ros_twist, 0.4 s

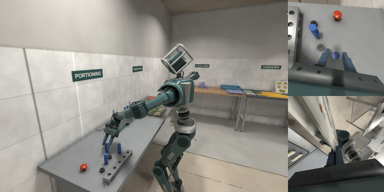R 108 -409 187, -40 61 -68, -87 -1 50, 2. L 414 507 67, 14 56 -82, 97 -25 -1, 42. Base. Camera -157 1169 638, 38 -89 -25, -92 -40 1

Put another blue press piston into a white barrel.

right_twist: {linear: {x: 0.000, y: 0.000, z: 0.000}, angular: {x: 0.00, y: 0.00, z: 0.00}}
right_gripper: {position: 0.000}
left_twist: {linear: {x: 0.000, y: 0.000, z: 0.000}, angular: {x: 0.00, y: 0.00, z: 0.00}}
left_gripper: {position: 0.017}
cmd_vel: {linear: {x: 0.000, y: 0.000}, angular: {z: 0.000}}
